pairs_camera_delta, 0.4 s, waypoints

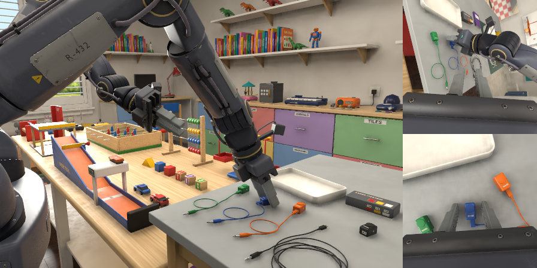R 160 152 702, 41 86 31, 32 18 -93, 41. L -57 -16 721, 82 49 -31, 11 -65 -75, 19. Camera 304, -2 -98 -19

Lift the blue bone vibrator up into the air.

R: position x=+0 y=+0 z=+0 rotation rx=+0.0 ry=+0.0 rz=+0.1 grip=-40 | L: position x=+0 y=+0 z=+0
